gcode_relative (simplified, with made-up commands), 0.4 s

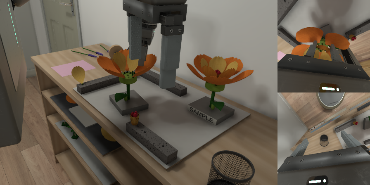R 342 -218 1243, 0 0 -100, 0 100 0, 110. L 504 190 1090, -11 6 -99, -51 -86 0, 44. Base. Camera 201 -524 1371, 33 82 -47, 93 -37 1

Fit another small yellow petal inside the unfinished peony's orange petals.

T2 G91 G1 X0.3 Y0.7 Z-8.3 A0.0 B0.0 C0.0 S42.5
